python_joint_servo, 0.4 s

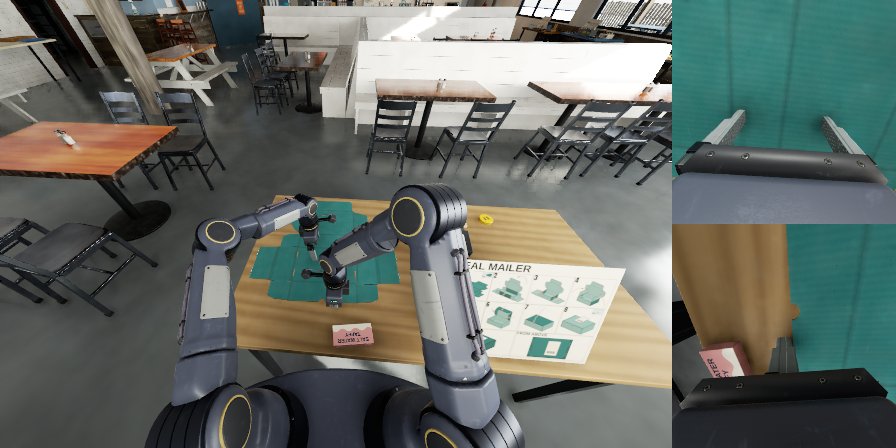R joints -27 57 0 103 -23 38 -39, 383 5 16, -12 1 -99, 99 -4 -12, 0. L joints 9 76 40 55 -59 69 -57, 629 85 16, 0 -10 -99, -100 1 0, 110. Torso joints 508. Base. Head 0 46. Camera 55 1 743, 69 0 -72, 0 -100 0
right.servo_j([-0.479, 0.990, -0.004, 1.798, -0.398, 0.663, -0.679])
right.gripper.move(0.000)
left.servo_j([0.163, 1.330, 0.699, 0.968, -1.027, 1.197, -0.998])
left.gripper.move(0.110)
torso.move(0.508)
base.move(0.000, 0.000, 0.000)
head.move(0.002, 0.801)

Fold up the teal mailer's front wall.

right.servo_j([-0.459, 1.014, -0.003, 1.759, -0.401, 0.675, -0.699])
left.servo_j([0.167, 1.352, 0.687, 0.963, -1.031, 1.177, -1.000])
head.move(0.003, 0.801)
